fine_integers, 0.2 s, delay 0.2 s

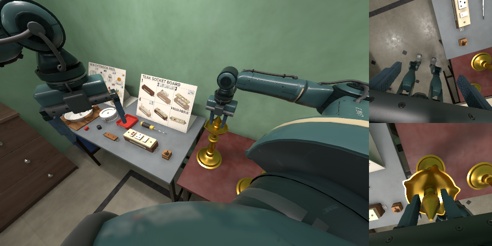R 368 -394 286, 0 0 -100, -87 -50 0, 40. L 416 14 442, 0 0 -100, 0 -100 0, 110. Base. Camera 99 -45 673, 61 -40 -68, -54 -84 0
36755,-39410,28556,27218,-15687,-9,4042,41614,1381,44221,-31415,0,2,11000,0,0,0

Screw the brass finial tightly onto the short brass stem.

36744,-39412,28544,31345,-2143,-1,4042,41614,1383,44222,-31414,-1,1,11000,-2,-1,0
